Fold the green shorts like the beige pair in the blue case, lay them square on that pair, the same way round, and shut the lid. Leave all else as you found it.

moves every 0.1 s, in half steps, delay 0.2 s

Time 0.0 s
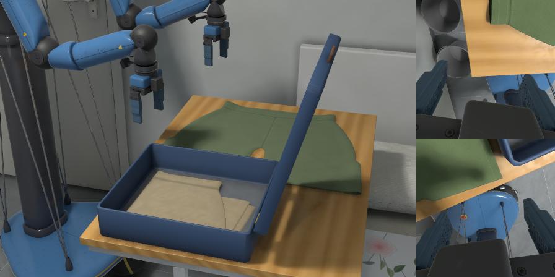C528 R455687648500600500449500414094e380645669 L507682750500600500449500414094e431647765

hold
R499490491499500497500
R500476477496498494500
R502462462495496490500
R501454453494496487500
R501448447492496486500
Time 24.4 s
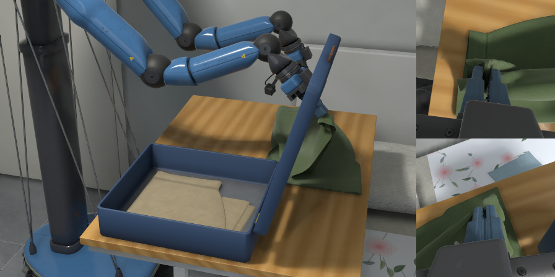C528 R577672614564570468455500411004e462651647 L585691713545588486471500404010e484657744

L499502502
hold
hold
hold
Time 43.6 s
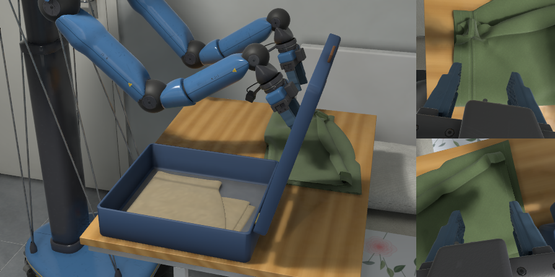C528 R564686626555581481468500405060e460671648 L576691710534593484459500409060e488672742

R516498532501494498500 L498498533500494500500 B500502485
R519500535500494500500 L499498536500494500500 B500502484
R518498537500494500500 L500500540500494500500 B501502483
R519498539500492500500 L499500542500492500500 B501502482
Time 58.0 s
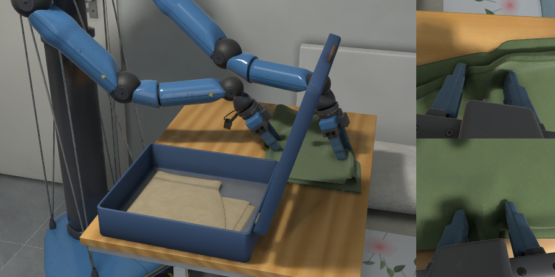C528 R553719662562578495492500400050e437673668 L602720647539590482458500409050e514659703

R498508499502500501495 L501508503499500502494
hold
R501508498499500502500
hold
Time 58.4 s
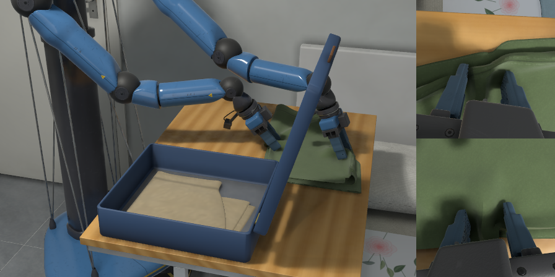C528 R553719662562578495492500400045e437673668 L602720647538591482458499409044e514658703

R498508499499500502494 L499508502502500501495
hold
L500508500
L500508500500500500500
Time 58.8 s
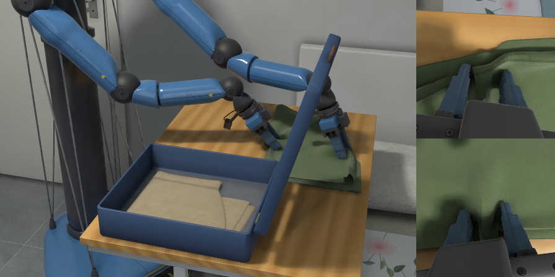C528 R553719662562578495492500400039e437673668 L602720647538591482458500409040e514658703

hold
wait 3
R500508500501500503494 L500508500502500501494
hold
L500508500500500500494
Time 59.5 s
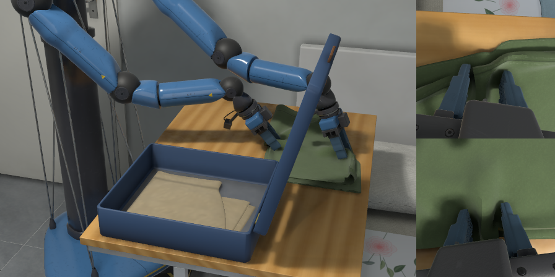C528 R553719662562578495492500400039e437673668 L602720647539590482458500409040e514659703

hold
hold
hold
R499508497499500502494 L499508502501500503494
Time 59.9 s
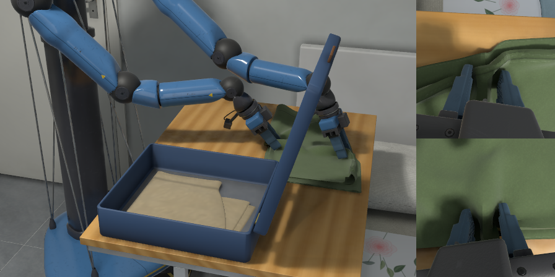C528 R553719662562579495492500400034e437673668 L602720647539590482458500409034e514659703

hold
hold
hold
R498508499500500500493 L501508503500500500493
hold
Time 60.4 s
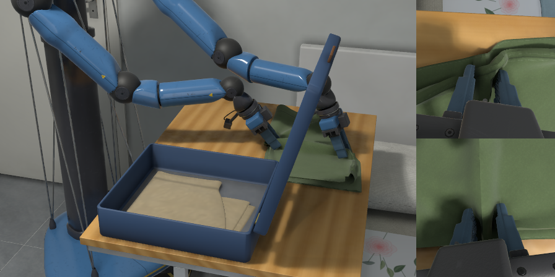C528 R553719662562579495492500400029e437673668 L602720647538591482458500409028e514658703

hold
hold
R500508500499500502494 L500508500502500501494
hold
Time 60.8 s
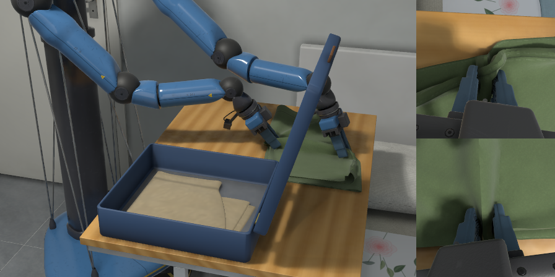C528 R553719662562578495492500400022e436673668 L602720647539590482458499409022e514659703

hold
R498508499501500503500
R500508500501500503493 L499508502500500500494
hold
hold
